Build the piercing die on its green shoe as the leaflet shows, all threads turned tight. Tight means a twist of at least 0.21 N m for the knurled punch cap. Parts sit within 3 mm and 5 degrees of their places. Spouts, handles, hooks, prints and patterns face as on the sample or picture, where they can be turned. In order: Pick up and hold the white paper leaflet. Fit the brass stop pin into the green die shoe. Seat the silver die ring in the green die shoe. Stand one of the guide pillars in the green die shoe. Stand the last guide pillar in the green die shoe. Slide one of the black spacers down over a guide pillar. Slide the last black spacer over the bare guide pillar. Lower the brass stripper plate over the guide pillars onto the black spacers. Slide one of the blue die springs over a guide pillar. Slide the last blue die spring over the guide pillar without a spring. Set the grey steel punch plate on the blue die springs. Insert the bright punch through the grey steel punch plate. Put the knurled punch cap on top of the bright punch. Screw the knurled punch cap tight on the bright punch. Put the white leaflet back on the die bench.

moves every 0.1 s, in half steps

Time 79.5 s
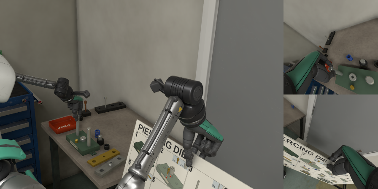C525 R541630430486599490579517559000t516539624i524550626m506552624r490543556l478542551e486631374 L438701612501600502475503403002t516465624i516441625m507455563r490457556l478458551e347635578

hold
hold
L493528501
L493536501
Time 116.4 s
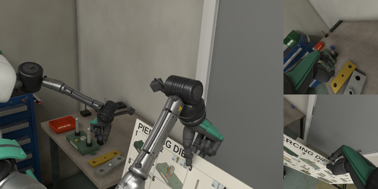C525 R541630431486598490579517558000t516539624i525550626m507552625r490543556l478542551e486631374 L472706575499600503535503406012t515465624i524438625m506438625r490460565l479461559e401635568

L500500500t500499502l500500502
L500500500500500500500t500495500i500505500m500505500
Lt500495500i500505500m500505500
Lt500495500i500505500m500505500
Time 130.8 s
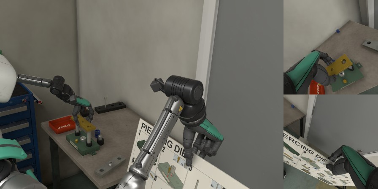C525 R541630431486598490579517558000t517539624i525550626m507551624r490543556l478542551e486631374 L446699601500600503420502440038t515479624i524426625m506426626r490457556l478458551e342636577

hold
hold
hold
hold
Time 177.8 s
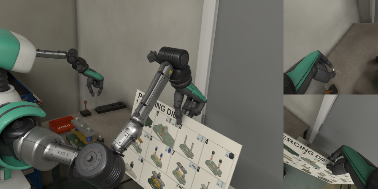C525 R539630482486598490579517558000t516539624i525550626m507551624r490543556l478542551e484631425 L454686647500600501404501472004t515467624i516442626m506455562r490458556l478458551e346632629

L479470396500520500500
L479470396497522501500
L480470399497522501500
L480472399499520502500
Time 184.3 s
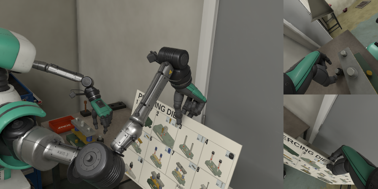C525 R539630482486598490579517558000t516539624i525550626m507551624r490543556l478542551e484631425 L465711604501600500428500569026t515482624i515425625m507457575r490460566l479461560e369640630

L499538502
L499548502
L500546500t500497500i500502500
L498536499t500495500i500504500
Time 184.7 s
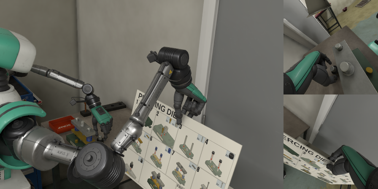C525 R540630482486598490579517558000t516539624i525550626m507551624r490543556l478542551e484631425 L465721604501600500428500570025t515480624i515426625m507457575r490460566l479461560e370645630

L498524499t500495500
L500512500t500496500i500504500
Lt500496500i500503500
Lt500496500i500503500
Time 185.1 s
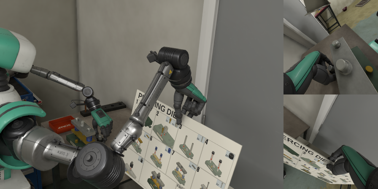C525 R539630482486598490579517558000t516539624i525550626m507551624r490543556l478542551e484631425 L465724604501600500428500569017t515476624i515430625m507457575r490460566l479461560e371646630

Lt500501500i500503500
Li500503500
Lt500497499i500501500
Lt501490498i501506499m500500498r500500499l500500499
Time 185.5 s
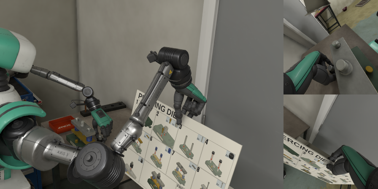C525 R539630482486598490579517558000t516539624i525550626m507551624r490543556l478542551e484631425 L466724604501600500428500569017t515476624i515431625m507457575r490460566l479461560e371646630

L497500501t501485497i501511497m500500497r500500497l500500497
Lt500488497m500500497
Li501512497m500500497r500500497l501500497
Lt501488497m500500497r500500497l501499498
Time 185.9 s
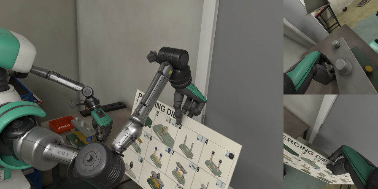C525 R539630482486598490579517558000t516539624i525550626m507551624r490543556l478542551e484631425 L465724604501600500428500569014t515473624i515432625m507456571r490460562l479461556e371646630

Lm500500497l501499498
L498494499t501487497i502512497m500500497r500500497l500500498
L498474499m500500497l500500498e499482502
L500450500i502513497m500500497r500499497l500500498
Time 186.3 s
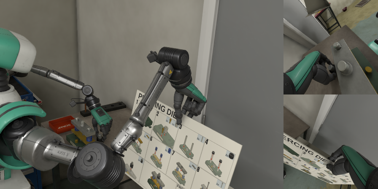C525 R539630482486598490579517558000t516539624i525550626m507551624r490543556l478542551e484631425 L465720604501600500428500569014t515473624i515432625m507456567r490460559l479460554e371645630

L497422501t501486496i502514496m500500497l500499498
L494402499t501485496i502515496m500500497
L479394497t501484496i502516496m500499498r499499498l500499499e466460502
L461398493l500499499e453460501
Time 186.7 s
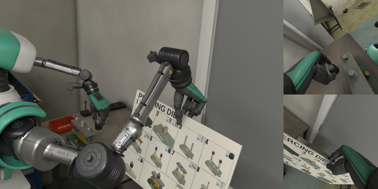C525 R540630482486598490579517558000t516539624i525550626m507551624r490543556l478542551e484631425 L462700604501600501428501569014t515473624i515432625m507456563r490459557l478459552e365638630

L442412491t502484496m500499499r500499499
L428428489i502516495r500498499
L430458490
L442488491
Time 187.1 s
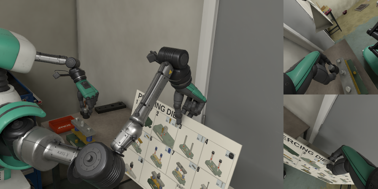C525 R539630482486598490579517559000t516539624i525550626m507551624r490543556l478542551e484631425 L449687602502600501428501569014t515473624i515433625m507455563r490457556l478458551e351634630

L467512496
L487520499
L498514499
L500504500
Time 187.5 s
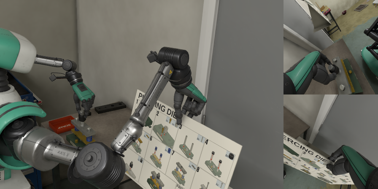C525 R540630482486598490579517558000t516539624i525550626m507551624r490543556l478542551e484631425 L446691602501600500428501569014t515473624i515433625m507455563r490457556l478458551e347636629

hold
hold
hold
hold
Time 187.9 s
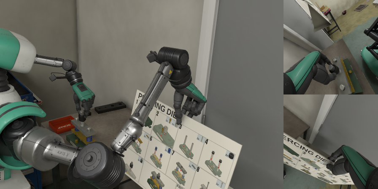C525 R539630482486598490579517559000t516539624i525550626m507551624r490543556l478542551e484631425 L446691602501600500428501569014t515473624i515433625m507455563r490457556l478458551e347636629

hold
L501502503497500503500
L503506503492500507500
L503508503492500507500
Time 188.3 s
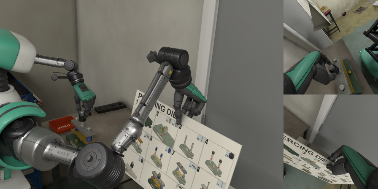C525 R539630482486598490579517558000t516539624i525550626m507551624r490543556l478542551e484631425 L446692602498600497428500569014t515473624i515433625m507455563r490457556l478458551e348636630

L501510503494500504500
L499512502
L497512501
L498514499
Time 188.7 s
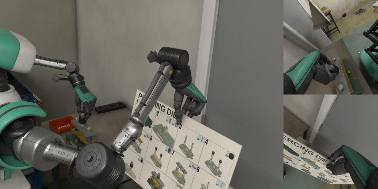C525 R539630482486598490579517558000t516539624i525550626m507551624r490543556l478542551e484631425 L447695602497600495428501569014t515473624i515433625m507455563r490457556l478458551e350637630

L500514500
L500512500
L500510500
L498508499t500484496
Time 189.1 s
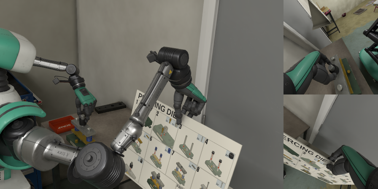C525 R539630482486598490579517559000t516539624i525550626m507551624r490543556l478542551e484631425 L447697602497600495428501569014t516473624i515433625m507455563r490457556l478458551e350638630

Le504494500
hold
hold
L493502497506510496500
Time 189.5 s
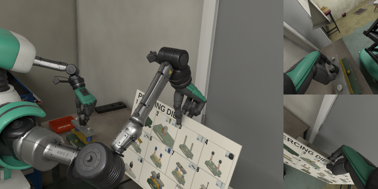C525 R539630482486598490579517559000t516539624i525550626m507551624r490543556l478542551e484631425 L447697602497600495428501569014t515474624i515434625m507455563r490457556l478458551e350637630

L488500492512524492500
L489500495509544495500
L495500497503562499500
L496500500500576500500
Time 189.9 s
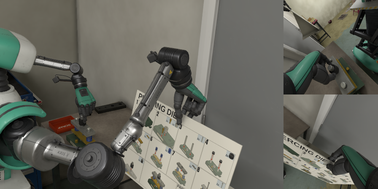C525 R540630482486598490579517558000t516539624i525550626m507551624r490543556l478542551e484631425 L446697602500600501458499591014t514473624i515432625m507455563r490457556l478458551e354637630

L496500500500586500500e576496502
L496500500499588502500
L495500502499588502500
L495500502500588500500e577498489
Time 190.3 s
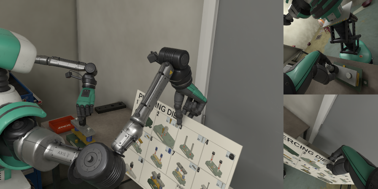C525 R540630482486598490579517558000t516539624i525550626m507551624r490543556l478542551e484631425 L446697601501600500513500599014t513472624i515432625m507455563r490457556l478458551e370637630

L497500503502586501500t502489497i502512497
L497500503502574501500t501496499i501504499
L497500503501558503500t500501500i500499500
L497500503502526501500i500499500
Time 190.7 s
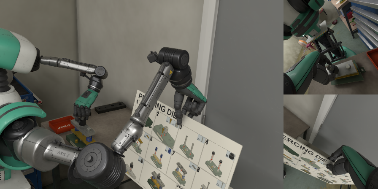C525 R540630482486598490579517559000t516539624i525550626m507551624r490543556l478542551e484631426 L446697601500600500565500576016t512474624i514430625m507455563r490457556l478458551e383637627

L497500503502494501500t501502500i500499500
L497500503500464500500t501502500i500498500e473494507
L497500501500440500500t501504500i500496500
L498500499501416498500i500497500
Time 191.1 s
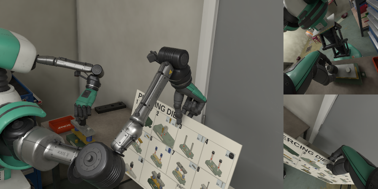C525 R539630482486598490579517559000t516539624i525550626m507551624r490543556l478542551e484631426 L446697602500600501538499593021t513477624i514427625m507455563r490457556l478458551e378637628

L498500499501400498500t500504500m500501502r500501502l500501501e414504515
L498498499501392498500t501503500i500501500m500501506r500502504l501502503
L498498499501390498500t502502500i501501500m500500507r500503505l501503504e402496503
L498498499499390497500m499500506r500501506l500501505
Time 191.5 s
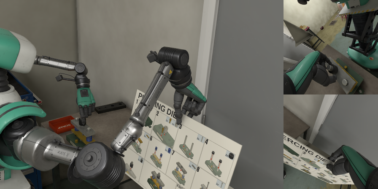C525 R539630482486598490579517559000t516539624i525550626m507551624r490543556l478542551e484631426 L446697602499600502461498592024t514480624i515427625m507456569r490459560l479461555e359637631

L499498497499392497500m499500506
L499500497499400497500r500499503l500500503
L501498498501408498500m500500502r500500502e443492489
L500500500501412498500m500500501r500500502l501500502
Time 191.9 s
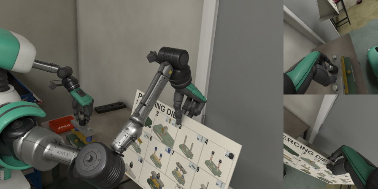C525 R539630482486598490579517558000t516539624i525550626m507551624r490543556l478542551e484631425 L445697602500600501410499543024t515480624i515427625m506456573r490459564l478461558e344636629

L500498500501414498500
L498500499500416500500r500501501
L498500499500412500500r500501501e510510502
L499498502501406498500
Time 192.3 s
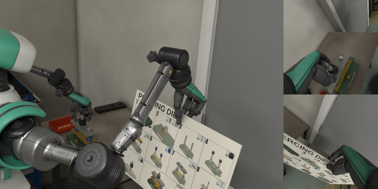C525 R539630482486598490579517559000t516539624i525550626m507551624r490543556l478542551e484631425 L445697601499600500402499480024t515480624i515427625m506457574r490460566l479461559e341637628

L501498503503400499500
L501498503503396499500i500499500
L501500503503392499500t500496500i500504500
L501498503503390499500
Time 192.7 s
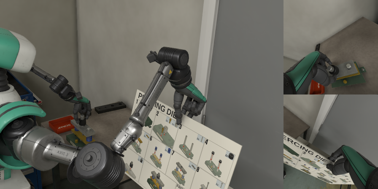C525 R539630482486598490579517558000t516539624i525550626m507551624r490543556l478542551e484631425 L446697602501600500443501418021t515478624i515428625m506457574r490460566l479461559e358637631

L500498500502404501500t500496500
L498498499502426501500t501501500i500504500e584502490
L498500499501452503500
Li499504500
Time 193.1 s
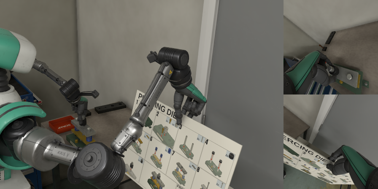C525 R539630482486598490579517558000t516539624i525550626m507551624r490543556l478542551e484631425 L446697601501600501487501401020t515479624i516432625m506457574r490460566l479461559e375638629

Li500504500
Li500504500
L497498501500500500500i500505500
L498500499500516500500t500495500i500504499
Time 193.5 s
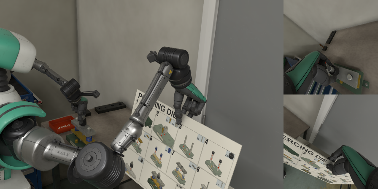C525 R539630482486598490579517558000t516539624i525550626m507551624r490543556l478542551e484631425 L446697602500600501486501401019t515479624i515435626m506457574r490460566l479461559e376638629

L498500499500542500500t501488498i502510497m500500497r500500497l500500498
L498500499499572502500t501482496i502516494
L498500499497596501500m500500497r500500497l501500497e396496505
L498500499498608499500t500483496i502517495m500500497r500500497
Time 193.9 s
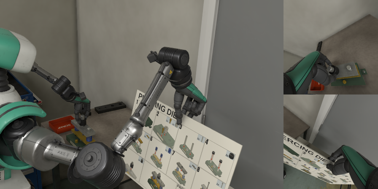C525 R540630482486598490579517559000t516539624i525550626m507551624r490543556l478542551e484631425 L446697602499600500434500425016t516477624i515436625m506456571r490460563l479461557e362637631

L496500498498610499500m500500497r500500497l501499498
L496500498500606500500i503517495m500500497r500500497l500500498
L496500498498598499500m500500497r500500497l500500498
L496500498497592501500
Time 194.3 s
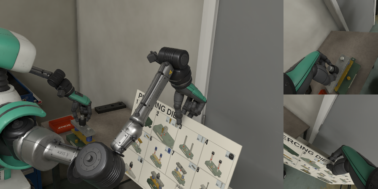C525 R540630482486598490579517558000t516539624i525550626m507551624r490543556l478542551e484631425 L446697601500600501400500490015t516475624i515434626m506456567r490460559l479460554e342639628

L496500500497588501500t500485496m500500497r500499497l500499498
L496500500498586499500e502492501
L496498500498588499500
L496498500497590501500t500486497m500499498r499499499l500499498
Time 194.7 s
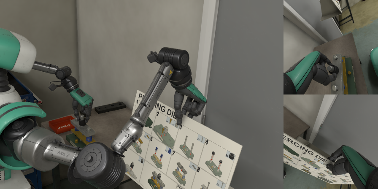C525 R540630481486598490579517558000t516539624i525550626m507551624r490543556l478542551e484631425 L446697602501600502414499552015t516475624i515434626m506456564r490459557l479459552e342638628

L496498500497594503500
L497498501497602501500
L497498501497610501500r500498499
L497496503499612502500e599500504
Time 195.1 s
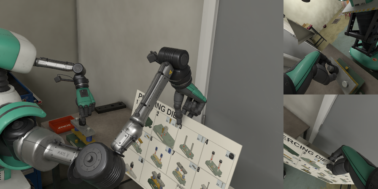C525 R540630482486598490579517558000t516539624i525550626m507551624r490543556l478542551e484631425 L446697601501600501474499597015t515475624i515434626m506455563r490458556l478458551e357640631

L497496503499612502500
L497496503499612502500e602498489
L498496504501606503500t500491498i502514496
L497496505501586503500t500497499i500504499
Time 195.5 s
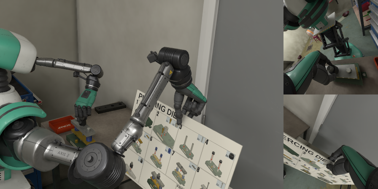C525 R540630482486598490579517559000t516539624i525550626m507551624r490543556l478542551e484631426 L446697601501600501550499587016t515475624i515433626m506455563r490457556l478458551e377640629

L497496503501560503500t501500500i500499500e548494487
L497496501501526503500t501501500i501499500
L497498501502492501500t501502500i501499500
L496500498500462500500t500503500i500499500
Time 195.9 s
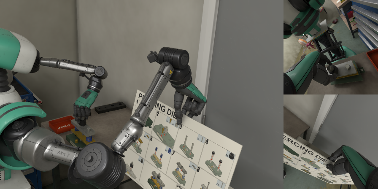C525 R540630482486598490579517559000t516539624i525550626m507551624r490543556l478542551e484631426 L446697601500600501559499581019t515476624i515430626m506455563r490457556l478458551e382639627

L496500498500440500500t500506500i500494499m500501502r500501502l500501501
L498500499500416500500t500503500i500495499m500501506r500502504l500501504e434498514
L498498499500400500500t500502500m500502507r500503505l501502504
L498498499501392498500i500499500m500501507r500501506l501501505
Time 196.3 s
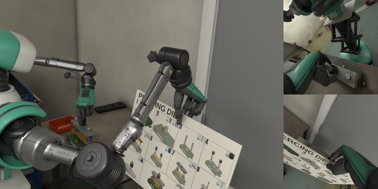C525 R540630482486598490579517559000t516539624i525550626m507551624r490543556l478542551e484631425 L446697601499600502498498600024t515480624i515425625m506457569r490460560l478460555e369639630

L498500499499390497500i500501500m500500505l500500502e400498502
L498500499499392497500m500499504r500500504l500500502
L498500499501394498500l500500502
L499500497501398498500r500500502
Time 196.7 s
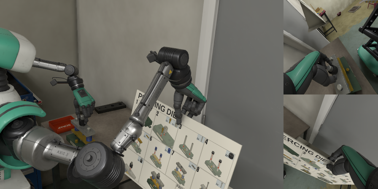C525 R539630482486598490579517558000t516539624i525550626m507551624r490543556l478542551e484631425 L445697602499600501427498568024t515480624i515426625m506457574r490460565l478460558e349639630

L499498497499406497500l500500502
L500498500501410498500
L500500500500414500500
L498500499501414498500e496494498
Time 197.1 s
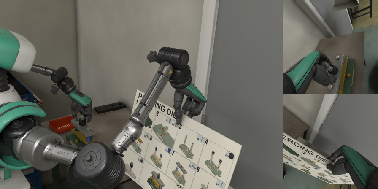C525 R539630482486598490579517558000t516539624i525550626m507551624r490543556l478542551e484631425 L445697601499600501402499518024t515480624i515426625m506456574r490460566l478460559e340639628

L499500502501410498500
L501498503501406498500
L501498503503400499500
L499498502503394499500t500499500i500501500
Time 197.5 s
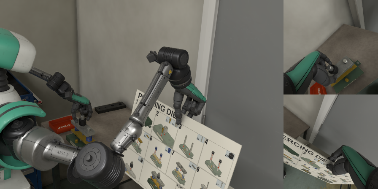C525 R539630482486598490579517558000t516539624i525550626m507551624r490543556l478542551e484631425 L445697601500600500418501443024t515480624i515426625m506456574r490460566l478460559e348638630

L499500502502390501500t500495500i500504500
L499498502502392501500
L500498500502408501500t500496500i500504500
L498500499502430501500t500496500i500504500e577498491
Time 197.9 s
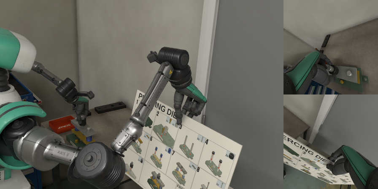C525 R540630482486598490579517558000t516539624i525550626m507551624r490543556l478542551e484631425 L446697601501600500476501403018t514476624i515430625m506456574r490460566l478460559e370639630

L498500499501460503500t501501500i500504500
L497498501501484503500i500504500
Lt501497500i500502500
L498500499t501489498i501508498m500500498r500500498l501500499
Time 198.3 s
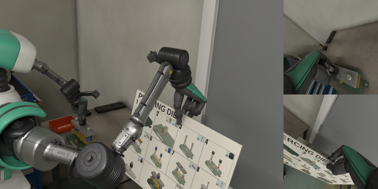C525 R539630482486598490579517558000t516539624i525550626m507551624r490543556l478542551e484631425 L445697601501600501488501401017t515476624i515432626m506456574r490460566l478460559e376638629

L498500499499502502500t502483496i502514496m500500497r500500497l501500497
L500500500500522500500t502483496i502516495m500500497
L500500500500548500500t502483496i502517495m500500497r500500497l501500498e452490509
L497500501500576500500m500500497r500500497l501499498
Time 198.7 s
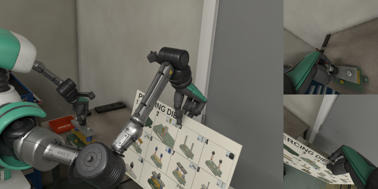C525 R540630482486598490579517559000t516539624i525550626m507551624r490543556l478542551e484631425 L446697601500600501464501407015t515474624i515433625m506456570r490460562l479460556e371637630

L498500499499598502500m500500497l500500498
L498500499497608501500m500500497r500500497l500500498
L498500499497612501500t500483495m500500497l500500498e384508489
L498500499498606499500
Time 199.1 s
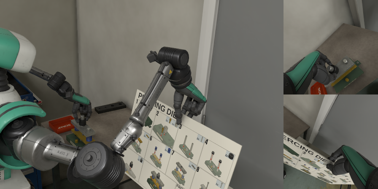C525 R539630482486598490579517558000t516539624i525550626m507551624r490543556l478542551e484631425 L445697601499600501408499460014t516474624i515433625m506456566r490460559l479460553e349638630

L498500499498596499500m500500497r500499498l500499498
L496500498498590499500
L498500499498588499500
L498500499498586499500m500499499r499499499l500499499
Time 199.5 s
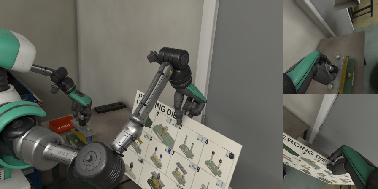C525 R540630482486598490579517558000t516539624i525550626m507551624r490543556l478542551e484631425 L445697601500600502403499525014t515474624i515433625m506456564r490459557l478459552e340639628

L498498499497588501500e527494508
L498498499497590501500
L498498499497596501500r500499499
L498498499497604501500
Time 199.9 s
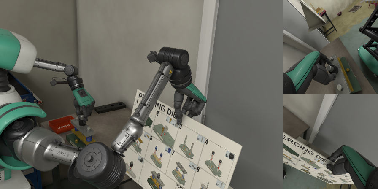C525 R540630482486598490579517558000t516539624i525550626m507551624r490543556l478542551e484632426 L445697601500600501441499581015t515473624i515433625m506455563r490458556l478458551e349639630

L498498499498610499500e593500508
L498496499498612499500
L500496500500612500500
L499498502500610500500e602498488
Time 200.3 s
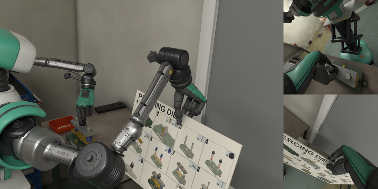C525 R540630482486598489579517558000t516539624i525550626m507551624r490543556l478542551e484631425 L446697601500600500519500598015t515474624i515433625m506455563r490458556l478458551e369640630

L497496501500602500500t500490498i501511497
L497496501502582501500t500498500i500502500
L499496502502552501500t500501500i500499500
L497498501502516501500t500501500i501498500
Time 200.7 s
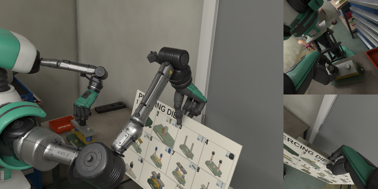C525 R540630482486598490579517558000t516539624i525550626m507551624r490543556l478542551e484631425 L446697601500600500565500576017t515475624i515431626m506455563r490458556l478458551e383640627

L498500499502484501500t500502500i501499500
L498500499500458500500t499502500i500498500e470496508
L498500499501434498500t500504500i500496500m500501503r500501502l500501502
L498500499501412498500m500501507r500501504l501502503
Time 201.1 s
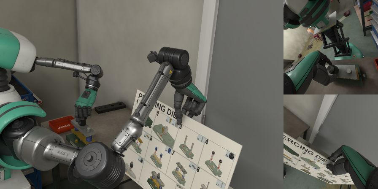C525 R540630482486598490579517559000t516539624i525550626m507551624r490543556l478542551e484631425 L446697601500600501533499595022t515478624i515428626m506456565r490458557l478459552e377639629

L496500498500398500500m500502507r500503505l501502506e410500514
L497500501500392500500m500500506r500501506l500500504
L498500499501390498500m500500504l500500503
L498500499499390497500m500499503r500499503l500500502e401494494
